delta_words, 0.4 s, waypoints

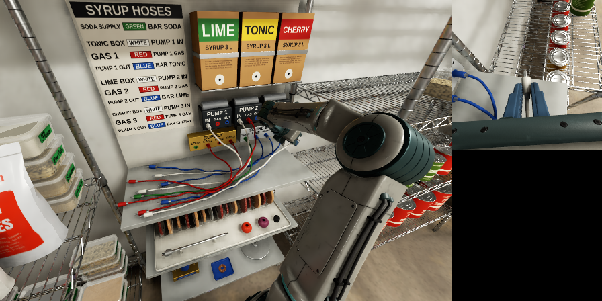R 277 401 658, 60 70 39, 54 1 -84, 13. Base. Head -23 34. Camera 531, 0 56 83, 100 0 0

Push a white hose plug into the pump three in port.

R left 28 up 36 away 25 ccw 26 close 13 B500500500
